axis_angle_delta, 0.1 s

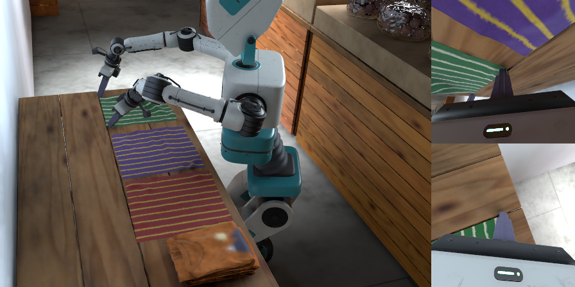R 712 -368 817, 37 -4 -93, -12 -99 -1, 0. L 597 -115 818, 57 -24 -79, 39 92 -1, 0. Base. Camera 99 1638 1864, 3 -85 -53, -100 -7 6

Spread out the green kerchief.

right position: 0.9 -0.1 -0.2; rotation: -0.02 -0.80 0.60 1.2
left position: -0.1 0.2 -0.8; rotation: 0.56 0.81 0.18 1.0; gripper: 0.0
